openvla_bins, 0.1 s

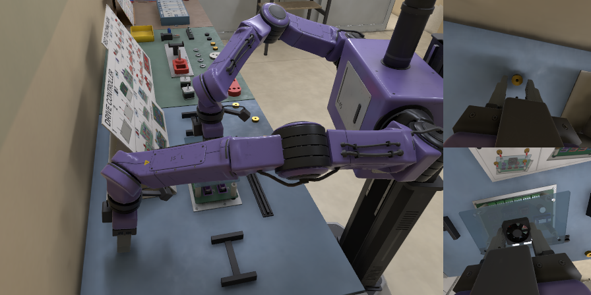R -32 17 914, -3 77 64, -22 -63 75, 52. L -229 214 768, -20 78 59, -22 -63 75, 40. Base. Camera 696, 3 -77 -64

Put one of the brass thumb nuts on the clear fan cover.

128 129 129 128 128 128 113 128 128 128 128 128 128 109 128 128 128
